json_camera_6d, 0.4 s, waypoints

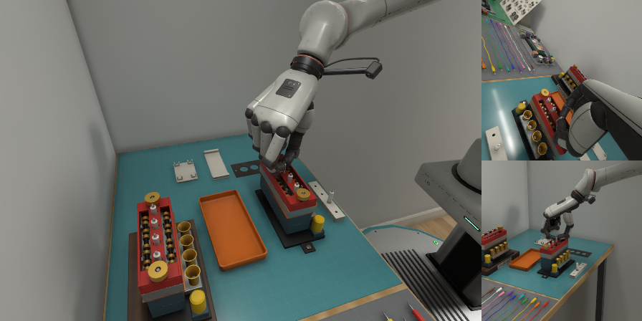R 83 19 565, -5 84 55, -64 39 -66, 0, tips 24 53 153, 26 77 156, 9 64 90, -15 60 80, -31 59 73. Base. Camera 462, 1 -81 -59
{"arm": {"position": [0.083, 0.019, 0.565], "rotation": [0.763, 0.385, -0.519, -0.645, 0.392, -0.656], "gripper": 0.000, "thumb": [0.024, 0.053, 0.153], "index": [0.026, 0.077, 0.156], "middle": [0.009, 0.064, 0.090], "ring": [-0.015, 0.060, 0.080], "little": [-0.031, 0.059, 0.073]}, "base": [0.000, 0.000, 0.000]}

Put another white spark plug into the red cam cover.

{"arm": {"position": [0.084, 0.030, 0.573], "rotation": [0.763, 0.387, -0.518, -0.645, 0.393, -0.656], "gripper": 0.000, "thumb": [0.029, 0.080, 0.139], "index": [0.032, 0.053, 0.140], "middle": [0.009, 0.064, 0.089], "ring": [-0.015, 0.061, 0.080], "little": [-0.030, 0.059, 0.073]}, "base": [0.000, 0.000, 0.000]}
